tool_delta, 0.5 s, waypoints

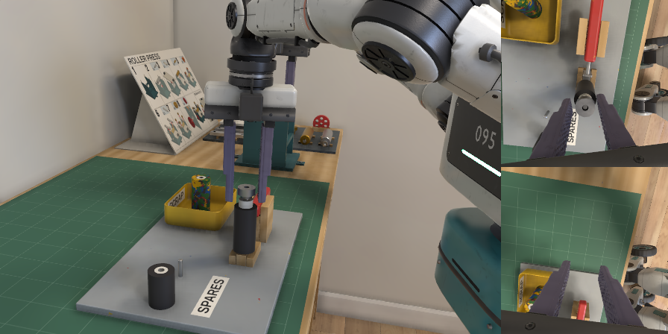R 56 195 962, 0 100 0, 98 0 -22, 44. L 4 263 670, -1 100 0, 100 1 4, 38. Camera 393, 1 31 95, 100 -4 0

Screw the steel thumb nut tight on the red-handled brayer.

R500500500500500500500 L500500500500500501478
